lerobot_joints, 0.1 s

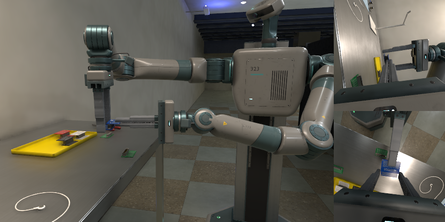R joints 92 63 -78 86 90 -104 93, 610 -513 113, -1 0 -100, 94 33 0, 68. L joints 56 -15 -70 74 23 -16 -65, 595 -468 124, 33 -94 0, 0 1 100, 0. Torso joints 616. Camera 1214 -126 274, -94 -29 -17, -29 96 0
{"right_j1.pos": 91.6, "right_j2.pos": 63.0, "right_j3.pos": -77.5, "right_j4.pos": 85.7, "right_j5.pos": 89.8, "right_j6.pos": -104.0, "right_j7.pos": 93.4, "right_grip.pos": 53, "left_j1.pos": 55.6, "left_j2.pos": -15.3, "left_j3.pos": -70.1, "left_j4.pos": 73.8, "left_j5.pos": 22.6, "left_j6.pos": -15.6, "left_j7.pos": -64.9, "left_grip.pos": 0, "t1.pos": 616.0}

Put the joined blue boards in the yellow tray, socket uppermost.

{"right_j1.pos": 91.9, "right_j2.pos": 62.9, "right_j3.pos": -77.4, "right_j4.pos": 87.3, "right_j5.pos": 89.9, "right_j6.pos": -104.5, "right_j7.pos": 95.1, "right_grip.pos": 53, "left_j1.pos": 55.6, "left_j2.pos": -15.3, "left_j3.pos": -70.1, "left_j4.pos": 73.8, "left_j5.pos": 22.6, "left_j6.pos": -15.6, "left_j7.pos": -64.9, "left_grip.pos": 0, "t1.pos": 616.0}
